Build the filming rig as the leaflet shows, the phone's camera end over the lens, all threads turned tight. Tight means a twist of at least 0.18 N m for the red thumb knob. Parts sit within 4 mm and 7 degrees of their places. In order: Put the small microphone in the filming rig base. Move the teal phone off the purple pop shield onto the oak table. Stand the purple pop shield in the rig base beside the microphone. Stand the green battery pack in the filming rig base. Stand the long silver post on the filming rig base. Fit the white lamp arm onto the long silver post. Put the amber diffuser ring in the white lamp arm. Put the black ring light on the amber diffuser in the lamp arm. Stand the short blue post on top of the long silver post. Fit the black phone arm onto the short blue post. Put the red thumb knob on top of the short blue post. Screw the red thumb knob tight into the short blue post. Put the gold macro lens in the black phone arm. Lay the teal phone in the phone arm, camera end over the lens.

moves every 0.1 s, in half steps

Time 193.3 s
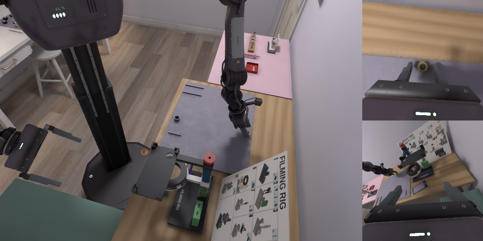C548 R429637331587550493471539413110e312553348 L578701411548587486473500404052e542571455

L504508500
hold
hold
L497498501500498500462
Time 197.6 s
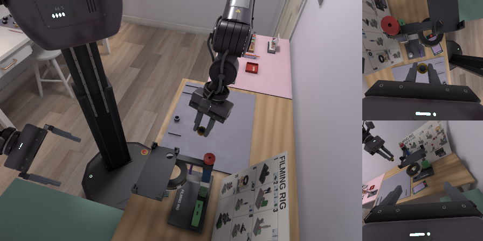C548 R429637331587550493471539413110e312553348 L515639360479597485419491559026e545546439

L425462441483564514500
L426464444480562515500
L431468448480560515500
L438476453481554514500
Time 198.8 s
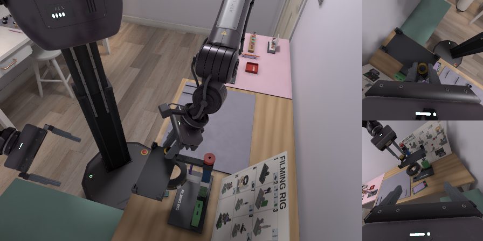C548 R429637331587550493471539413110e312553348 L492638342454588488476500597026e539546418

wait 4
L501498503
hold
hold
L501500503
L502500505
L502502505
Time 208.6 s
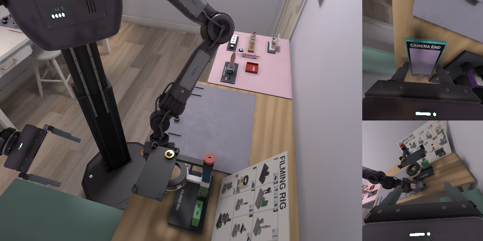C548 R429637331587550493471539413110e312553348 L482701357499587451600500497070e530593434

L453454573500502500500
L448448580500504500500e516482533
L458424562500506500500e523468532
L476400535498510499500e529456532
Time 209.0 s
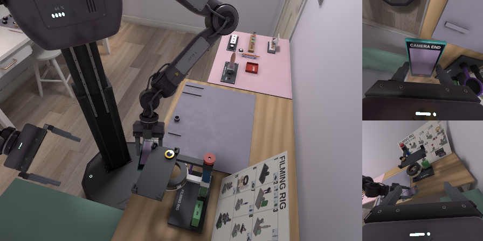C548 R429637331587549493471539413110e312553348 L472688372498587451600500495070e534588442

L488388517498512499500e529448532
L496384505501514498500e527446529
L500380500501514498500e523448523
L500380500500512500500e517452512
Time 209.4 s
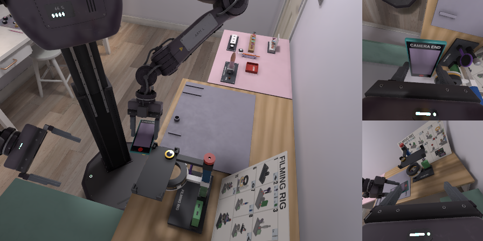C548 R429637331587550493471539413110e312553347 L471662374493587451599499485070e540577449

L498380499500512500500e516454494
L501384494499514497500e513456475
L512392473500512496500e514456454
L521406446501510498500e509456445
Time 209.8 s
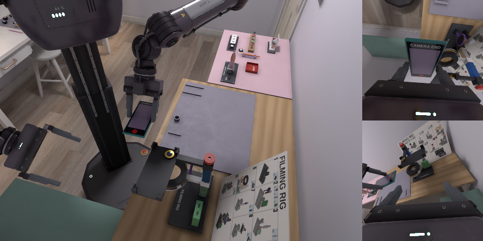C548 R429637331587550493471539413110e312553347 L471637372489587451597498475070e543567445

L531438420503506499500e501470442
L535468400501504498500e495484441
L537488390e494496445
L539500390e487500444
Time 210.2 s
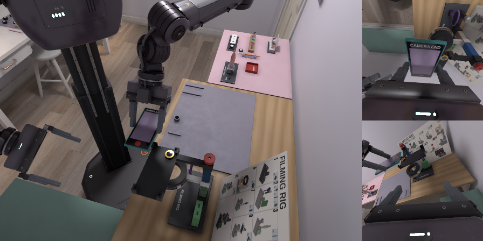C548 R429637331587550493471539413110e312553347 L478629351488587453596497471070e543562432

L537508394e484504443
L533516403e482508446
L524532436
L512542473
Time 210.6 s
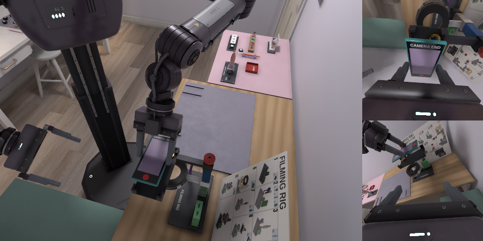C548 R429637331587550493471539413110e312553348 L485634330488587453596497471070e539564422

L504528495
L502508505
hold
hold
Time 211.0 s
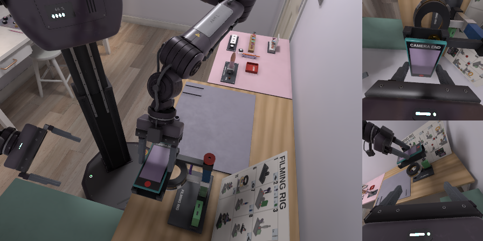C548 R429637331587550493471539413110e312553348 L485637329489587452596497471070e539566422

hold
L500498500501500503500
L498496499499500513500
L497494501498498521500
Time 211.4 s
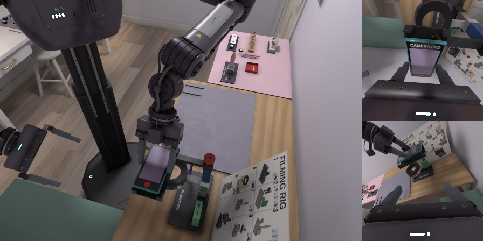C548 R429637331587550493471539413110e312553348 L485637329485587452596501471070e539567422

L501496503497498516500
L501502503499500506500
L499506502
L498506504
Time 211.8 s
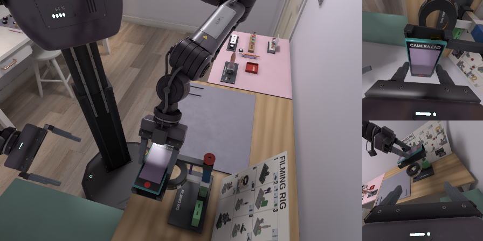C548 R429637331587550493471539413110e312553348 L485638329479585452596508472070e540568425

L499502506
L500498509
L503500508503500499500
L502502505507500499500
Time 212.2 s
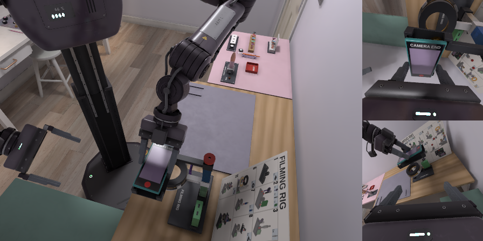C548 R429637331587550493471539413110e312553348 L485639329480586452596507472070e540568425

L504502502
L507500499501500498500
L506500501499500493500
L503500503496500489500
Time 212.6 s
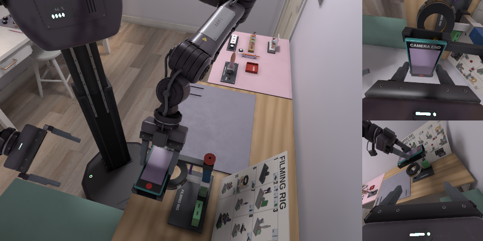C548 R429637331587550493471539413110e312553348 L486640329482587454596506472070e539568423

L500502504495500487500
L501502503497500488500
L499506502499500493500
L498508504
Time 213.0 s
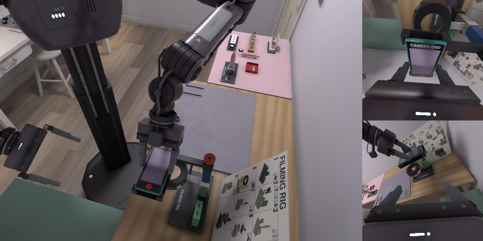C548 R429637331587550493471539413110e312553348 L486641329489587452596497472070e538568421

L498506504
L498502504
hold
hold
hold
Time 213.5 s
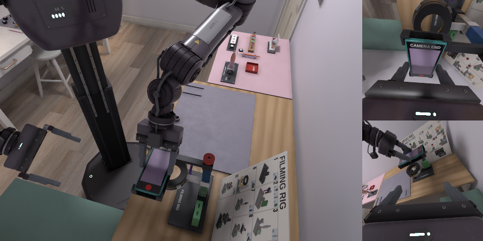C548 R429637331587550493471539413110e312553348 L485642329489587452596497472070e538568421

L501498503500500500515
hold
hold
hold
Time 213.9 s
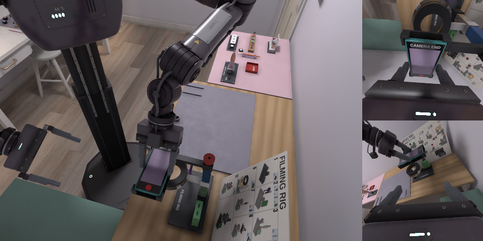C548 R429637331587550493471539413110e312553348 L486641329490587453596496472075e538568421

hold
hold
L500496504
L502482512
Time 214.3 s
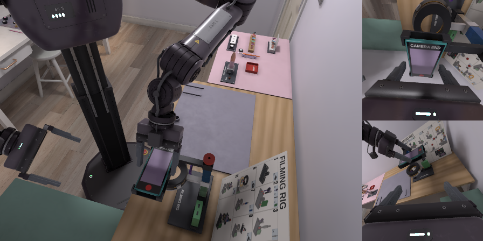C548 R429637331587550493471539413110e312553348 L486641329489587453596497472085e538568421

L505464519e509480510
L507450529e512470516
L506442537
L501432548
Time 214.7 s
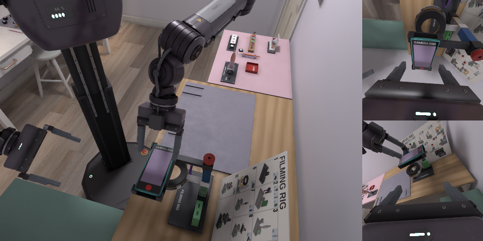C548 R429637331587550493471539413110e312553348 L487630336489587452596497472085e541563425

L497426557
L495438552
L493458541
L495478522
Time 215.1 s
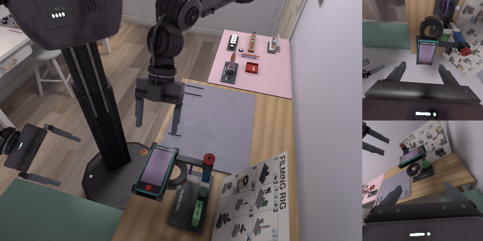C548 R429637331587550493471539413110e312553348 L485618346489587452596496472085e543557432

L499494508
hold
hold
hold
hold
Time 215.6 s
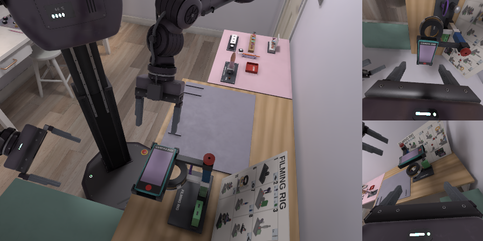C548 R429637331587550493471539413110e312553348 L485618345489587453596497472085e544557432

hold
hold
hold
hold
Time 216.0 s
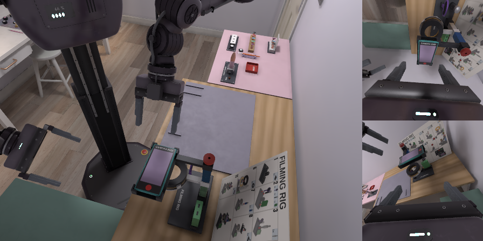C548 R429637331587550493471539413110e312553348 L485618346489587453596497472085e544557432

hold
hold
hold
hold
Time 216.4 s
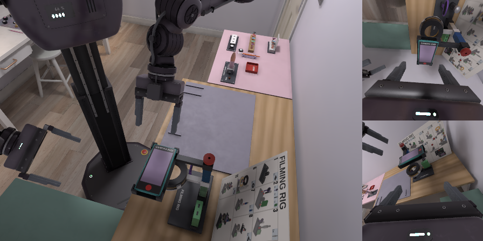C548 R429637331587550493471539413110e312553348 L485618346489587453596497472085e543557432

done
